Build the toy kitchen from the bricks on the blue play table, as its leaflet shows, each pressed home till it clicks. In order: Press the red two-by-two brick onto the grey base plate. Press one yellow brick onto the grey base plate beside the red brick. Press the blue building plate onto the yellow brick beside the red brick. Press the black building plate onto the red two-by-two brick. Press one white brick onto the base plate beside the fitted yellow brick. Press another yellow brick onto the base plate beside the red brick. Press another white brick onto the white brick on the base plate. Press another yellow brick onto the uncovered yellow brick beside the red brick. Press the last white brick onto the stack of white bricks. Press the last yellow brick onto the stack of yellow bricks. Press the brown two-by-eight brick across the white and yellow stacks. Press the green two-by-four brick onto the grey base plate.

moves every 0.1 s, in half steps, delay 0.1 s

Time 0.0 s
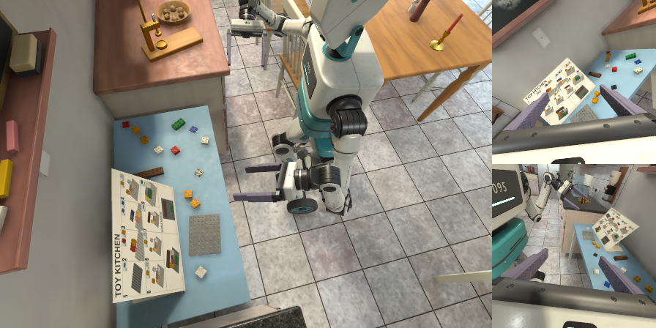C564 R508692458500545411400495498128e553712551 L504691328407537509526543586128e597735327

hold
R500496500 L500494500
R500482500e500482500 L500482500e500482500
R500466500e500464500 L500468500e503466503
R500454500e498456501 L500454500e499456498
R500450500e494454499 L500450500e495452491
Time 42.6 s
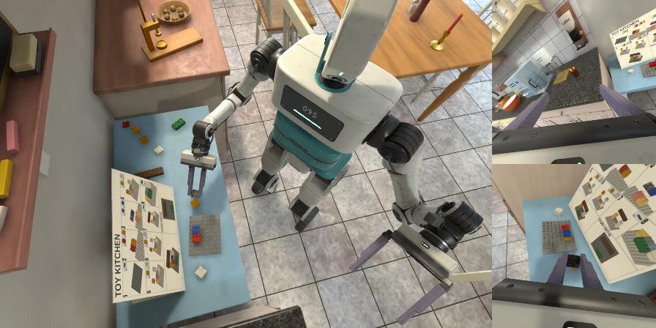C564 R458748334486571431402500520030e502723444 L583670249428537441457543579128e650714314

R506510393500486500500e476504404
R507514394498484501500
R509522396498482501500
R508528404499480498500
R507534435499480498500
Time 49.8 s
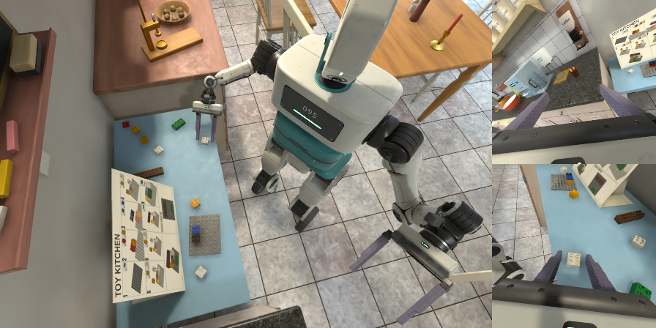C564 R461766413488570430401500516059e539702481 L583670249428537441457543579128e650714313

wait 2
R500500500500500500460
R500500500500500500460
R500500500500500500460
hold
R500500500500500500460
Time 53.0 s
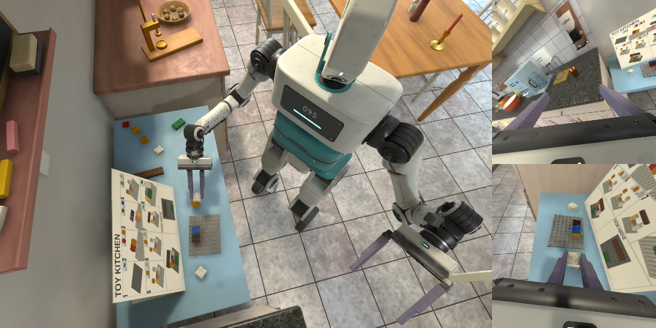C564 R460754334501571429400500499030e502723445 L583670249428537441457543579128e650714313

R499510403500492500500e474502413
R501518415500492500500
R500530449498494501500
R500538484
R498530501
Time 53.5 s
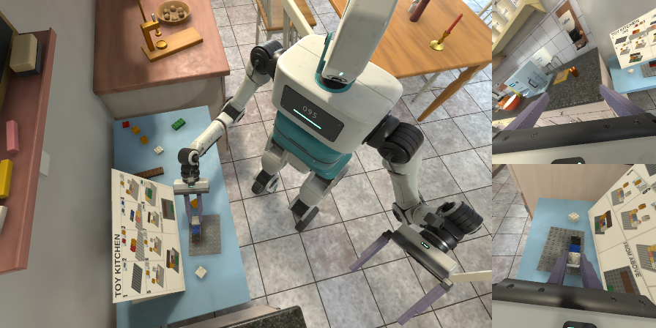C564 R460760313505571430400499492030e495723424 L583670249428537441457543579128e650714314

R500518503
R501510502
hold
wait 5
R499500498
R499502496
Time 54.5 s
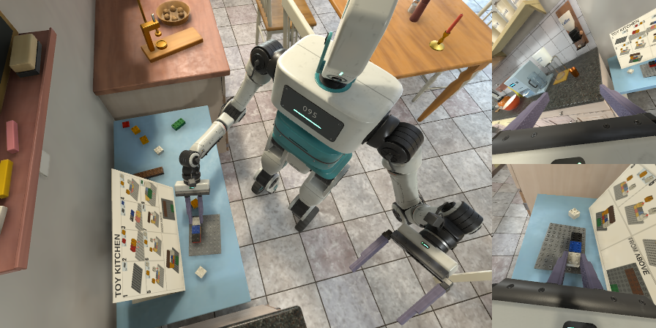C564 R460763314505571429400499492030e496724424 L583670249428537441457543579128e649714314

R499502496500498500500
R500502497
R500504500
R500506500
R500508500
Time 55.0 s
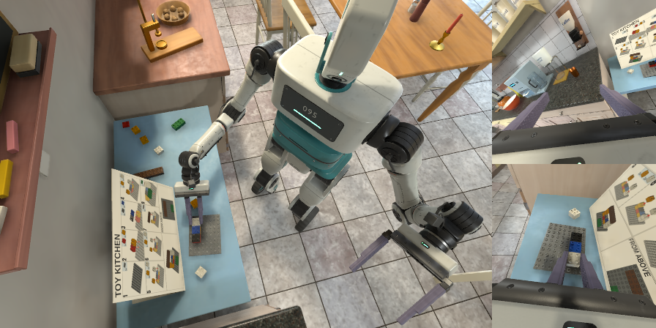C564 R460764313506571429400499491030e496723424 L583670249428537441457543579128e649714314

R501512502502500499500
R501518502
R501522502504500499500
R501520502
hold
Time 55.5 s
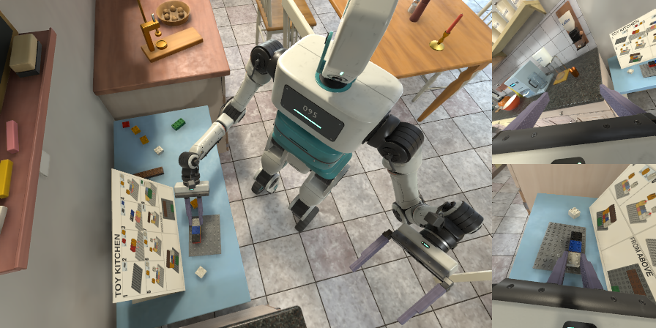C564 R460765313506570429400500491030e496723423 L583670249428537441457543579128e649714314

hold
R503510503503500500500
R503504503503500500516
R503502503500500500500
hold
hold
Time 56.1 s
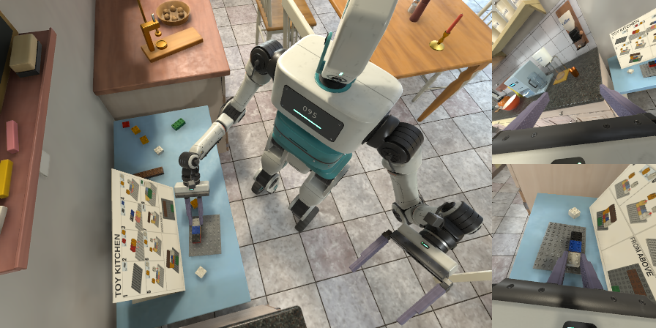C564 R460765313506570429400500492030e496724424 L583670249428537441457543579128e649714313

hold
hold
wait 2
R499484498
R497466500500502500500e499500496
R494440505500510500500e502502499
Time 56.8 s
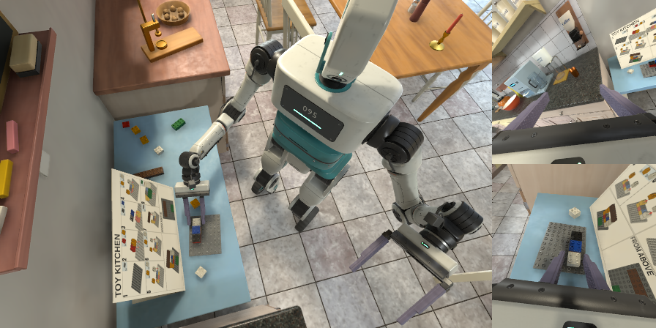C564 R460764313506570429400500492046e496723424 L583670249428537441457543579128e649714313

R489418512500518500514e501500502
R474410528500526500500e499500508
R459416548500530500500e498498517
R444436568500532500500e497498531
R436460580500530500500e498496542
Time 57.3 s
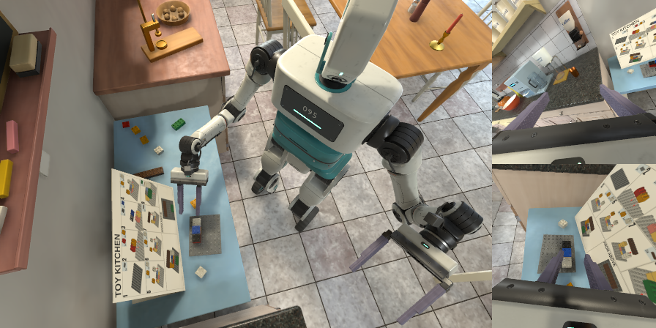C564 R454743319493570429401500510060e496724426 L583670249428537441457543579128e650714313

R432484588502526499500e503496549
R432496591500522500500e506494552
R432506591500522500500e509494552
R429512590500522500500e510494548
R429514590500522500500e511494542
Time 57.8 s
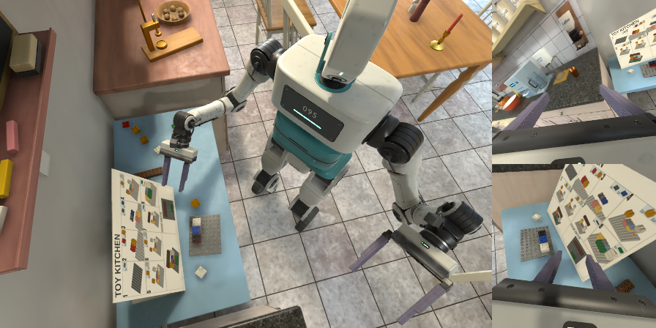C564 R438738341477571433405500532060e497722440 L583670249428537441457543579128e649714313

R432516591501522502500e513494538
R433514592501522502500e510492535
R430514592500522500500e507492531
R430514592500522500500e504492525
R431516594501522502500
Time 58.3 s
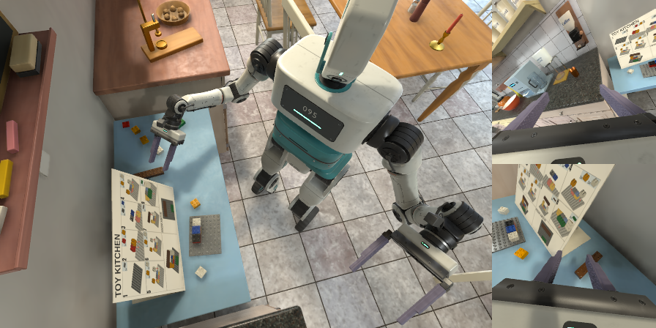C564 R417742369463570439415500553060e500720450 L583670249428537441457543579128e650714313

R433514592501522502500
R433516592500520500500
R432520591500518500500
R433526589503520500500e489492506
R436534587503524500500e493498498
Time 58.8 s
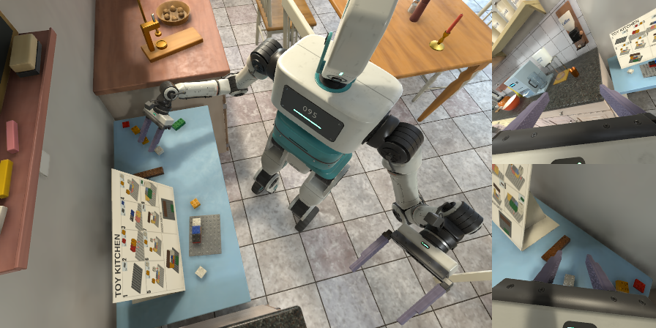C564 R399747394452570447426501568060e499717456 L583670249428537441457543579128e649714313

R443542579500526500500e495502494
R458546557500526500500e503508487
R477542532501522502500e511512481
R492532512501514502500
R497520503
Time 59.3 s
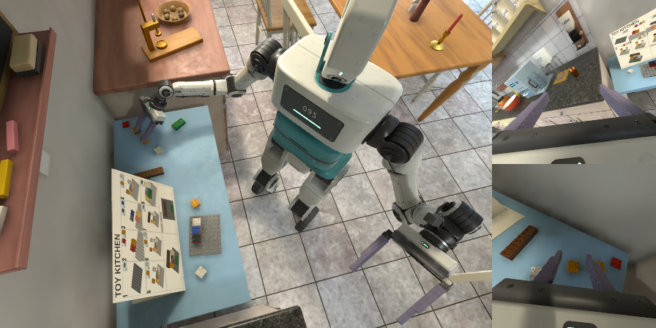C564 R386757412442571459443500582060e498718454 L583670249428537441457543579128e649714313

R500510500
hold
hold
hold
R502512499
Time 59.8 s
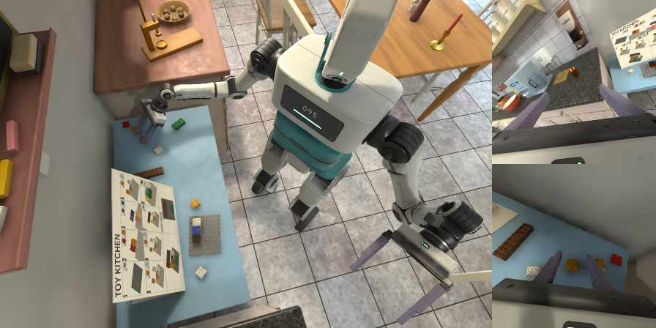C564 R386760413441571461445500583060e499719453 L583670249428537441457543579128e649714314

R503526497
R502530499
R500524500
R500512500
hold
